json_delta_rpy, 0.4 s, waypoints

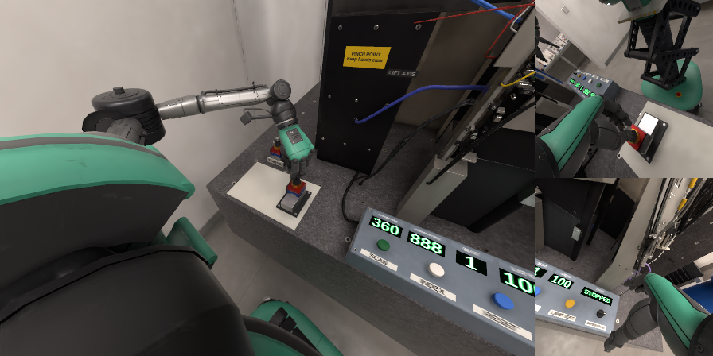R 455 -360 991, 0 0 -100, 100 0 0, 96, tips 15 -12 123, 21 106 124, 4 106 125, -13 107 122, -28 104 102. L 424 307 855, -1 2 -100, 34 94 2, 3, tips 15 -38 125, 24 -57 125, 6 -55 126, -10 -41 58, -21 -40 52. Base. Head 45 41. Camera 131 59 1256, 42 54 -73, 70 -71 -12

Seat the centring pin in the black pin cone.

{"right": {"position": {"x": 0.2, "y": 0.3, "z": 0.2}}, "left": {"position": {"x": 11.6, "y": -5.5, "z": -1.6}, "rotation": {"roll": 0.2, "pitch": 0.1, "yaw": 0.3}, "grip": 0.00, "thumb": {"thumb_x": 1.1, "thumb_y": -8.2, "thumb_z": -3.0}, "index": {"index_x": -1.1, "index_y": 4.8, "index_z": -1.7}, "middle": {"middle_x": 0.0, "middle_y": 3.4, "middle_z": -1.4}, "ring": {"ring_x": -0.9, "ring_y": -1.5, "ring_z": -1.6}, "little": {"little_x": -0.3, "little_y": -1.7, "little_z": -1.6}}, "base": {"forward": 0.0, "left": -0.1, "turn_left": 0.0}}
